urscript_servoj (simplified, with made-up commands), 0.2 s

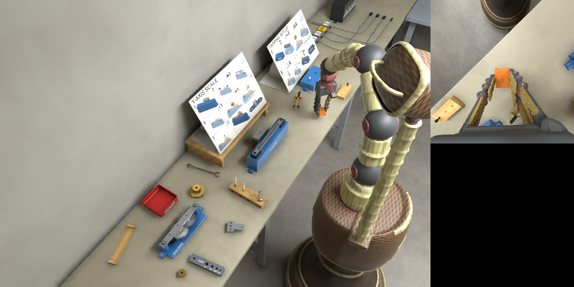R joints 53 8 32 95 0 44 -8, 355 -423 67, 1 -1 -100, 70 72 0, 33. Torso joints 163. Base. Camera 13 1050 1472, 38 -54 -75, -86 -51 -7
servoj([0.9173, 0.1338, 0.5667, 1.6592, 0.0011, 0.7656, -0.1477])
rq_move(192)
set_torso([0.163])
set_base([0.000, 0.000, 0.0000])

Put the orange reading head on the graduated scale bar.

servoj([0.9188, 0.1288, 0.5587, 1.6570, 0.0010, 0.7839, -0.1490])
rq_move(212)
